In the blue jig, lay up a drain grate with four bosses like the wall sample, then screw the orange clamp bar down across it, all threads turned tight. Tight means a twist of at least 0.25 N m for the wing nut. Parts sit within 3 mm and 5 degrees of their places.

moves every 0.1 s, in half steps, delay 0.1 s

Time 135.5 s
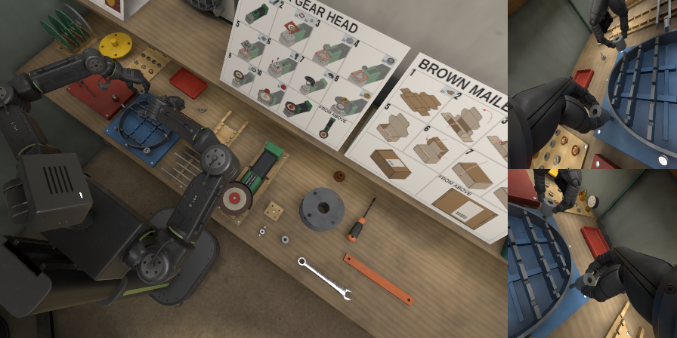C570 R427732393501600498508502600017t513524604i520554605m504552605r492536547l482535542e480677319 L390734419502600497402501478017t513478605i518448606m505449606r492464547l481465543e307686372

L501514494
L501522494
L501534496
L501536496
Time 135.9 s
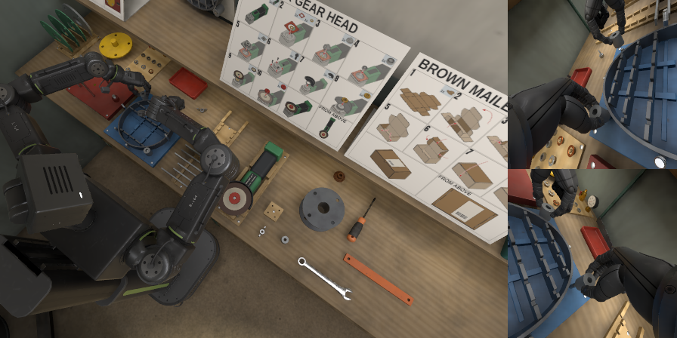C570 R427732393501600498508502600017t513524604i520554605m504552605r492536547l482535542e480677319 L390737419502600498402501478017t513478605i518448606m505449606r492464547l481465543e307687372

L501526496
hold
Rt500520493
hold
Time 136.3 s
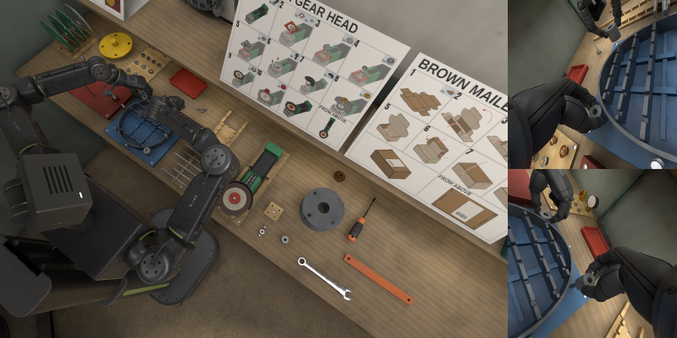C570 R427732393501600498508502600017t513524604i520554605m504552605r492536547l482535542e480677319 L390741418502600498402502478017t513478605i518448606m505449605r492464547l481465543e307687372

hold
R500506498 Lt501482495i499513495m500505498
R498514498500500502500 Lt500494499i500505499m500502500
R496518497 Lt500501500i500499500m500499500
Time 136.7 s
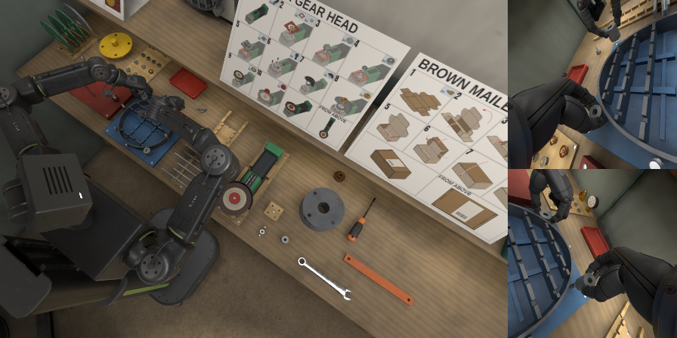C570 R427732393501600498508502600017t512524604i520554605m504552605r492536547l482535542e480677319 L390741418502600498403502478017t513478605i518448606m505449605r492464547l481465543e307687372

R496516497 L500500498t500501500i499498500m500498500
R496516497 Lt500501500i499498500m500498500
R497518495 Lt500502500i499498500m500497500
R499530496 Lt500505500i500493500m500493500r500500501l500501501
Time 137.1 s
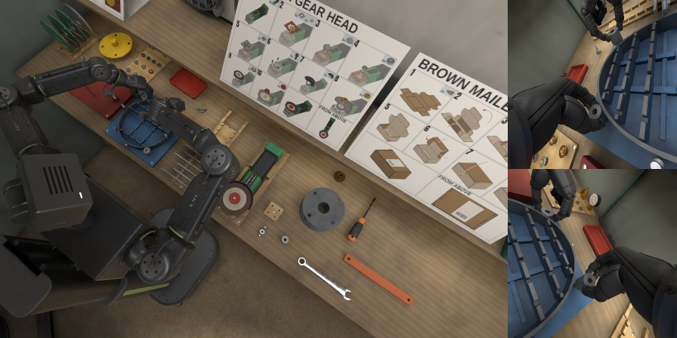C570 R426735393500600498508502600017t512524604i520554605m504552605r492536547l482535542e480679319 L390742418502600498402501478022t512481605i518445606m505447606r492464547l481465543e307688372

R499538496 L500494498t500508499i501489499m500489499r500502503
R501532496 L500486498t500505499i502492499r500501505l501502504
L500476498t500501500m500495500r500501503
R500506498502500500500 L501470496r500500502l501501505
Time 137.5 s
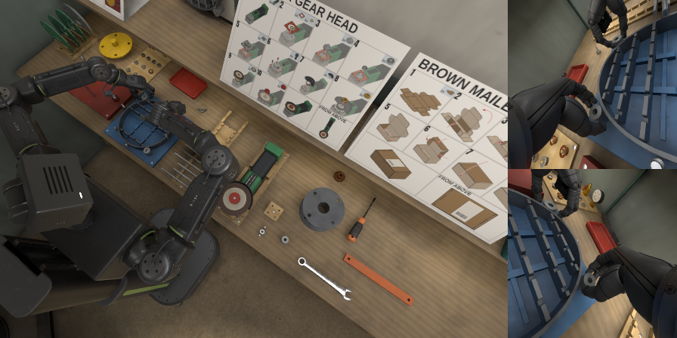C570 R426740393500600498508502600017t512524604i520554605m504552605r492536547l482535542e480682320 L390741419502600498402501478038t512487604i519436605m505437605r492466550l482466544e307687372

L501468496r500500502
L501476496
Lr500500502l500500501
Lr500500502l500500501
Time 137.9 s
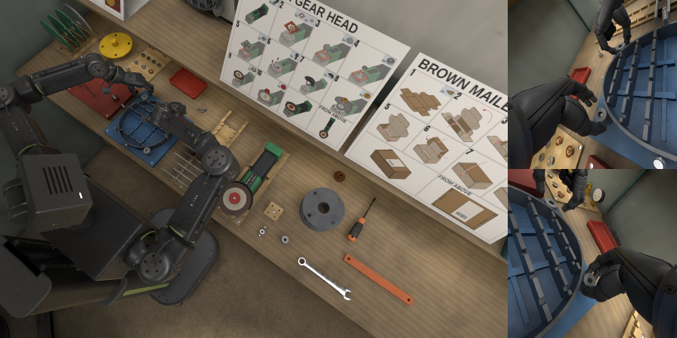C570 R426741393500600499508501600017t512524604i520554605m504552605r492536547l482535542e480683320 L390737418502600498402501478038t512486605i520435605m505435605r492466553l482467549e307687372

hold
hold
Rt501511497i499495498m500495498 L515492515502496498500t500494500i500505500m500506500
Rt501500500i500500501m500499500 L532486533503490494500t500488500i500511500m500511500e529482520
Rt500499500i500501500m500501500 L554488557505480493500t500496500i500502500m500502500e552478537
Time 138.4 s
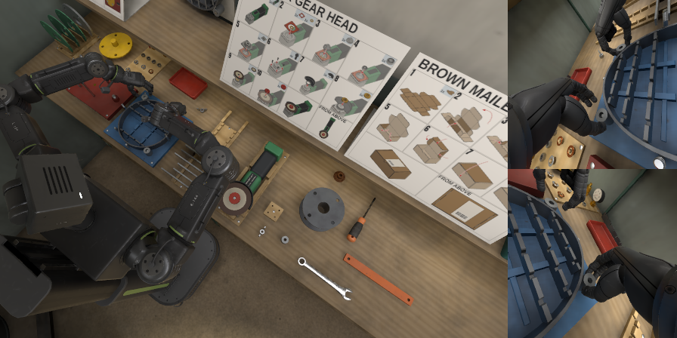C570 R426741393500600499508501600017t512523604i520554605m504552605r492536547l482535542e480683320 L390736419502600498403502477036t512485605i520436605m505437605r492466555l482467550e307687372

Rt500499500i500502500m500502500 L571492577508474489500t501489497i500505499m500505498r500500499l500500499
Rt500499500i500502500m500502500 L583498589508470489500t500497500i500504500m500504500r500500501l501500500
Rt500498500i500503500m500503500 L588500594509468487500t501495499i500504500m500504500r500501500l501500500
Rt500493500i500508500m500509500r500499503l500499503 L592502595511468488500t501490497i499506498m500505498r500500498l500500498
